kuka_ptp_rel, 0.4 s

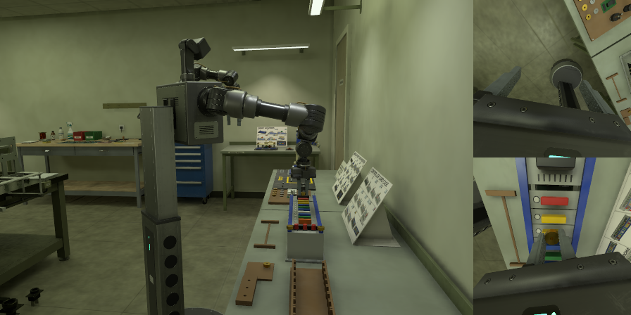R joints 76 43 -100 99 -72 -12 -98, 480 -314 178, -1 0 -100, 89 -46 -1, 24. L joints 131 40 -130 101 -73 28 144, 520 362 478, 0 0 -100, 0 -100 0, 110. Torso joints 928. Base. Camera -685 -1577 605, 53 84 -15, 84 -54 -2

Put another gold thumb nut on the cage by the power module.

R: PTP_REL {A1 3.97, A2 -13.59, A3 -4.76, A4 -21.38, A5 2.88, A6 8.93, A7 -28.55}
R: GRIP(0.2)
L: PTP_REL {A1 0.14, A2 -0.04, A3 0.04, A4 0.02, A5 -0.10, A6 0.11, A7 0.02}
SET_torso({t1 -1.1})
